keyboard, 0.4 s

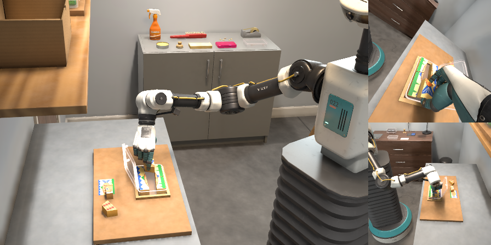R -93 875 1299, -1 100 7, -2 7 -100, 27, tips 15 17 125, 15 75 126, 6 44 66, -10 42 59, -21 40 54. Base. Camera 952, 2 48 88, 100 -4 0

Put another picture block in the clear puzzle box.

> a1 f12 w3 x15 thumb 0 -1 0 index -1 1 0
